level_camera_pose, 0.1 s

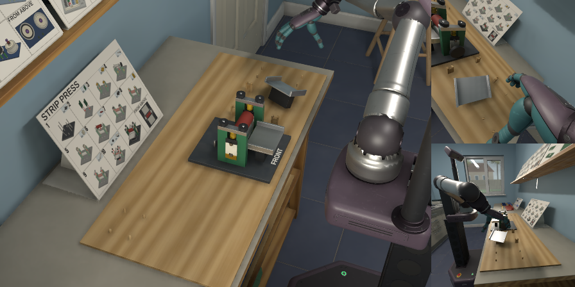R 279 1062 1698, 0 99 -12, -100 0 1, 96, tips 13 -25 116, 21 117 117, 4 117 118, -13 120 113, -30 114 95. Base. Camera 1237, 0 66 75, 100 0 0
R570765674500599488400500501096t500500500i500500500m500500500r500500500l500500500 B500500500

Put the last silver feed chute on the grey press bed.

R566769668494598480404500526096t502496498i500504498m500506498r500503499l501505496
